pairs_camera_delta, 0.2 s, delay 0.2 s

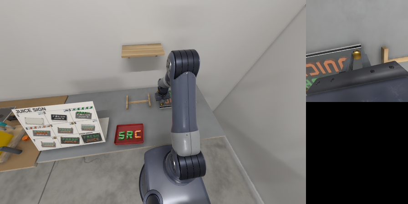R 72 12 867, 0 61 79, -97 18 -14, 25. Base. Head -8 52. Camera 749, 0 -61 -79

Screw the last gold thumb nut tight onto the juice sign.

position x=+1 y=+1 z=-1 rotation rx=-0.1 ry=+31.8 rz=+40.9 grip=-10 | base forward=+0 left=+0 turn_left=+0.0 | head pan=+0.1 tilt=+0.0
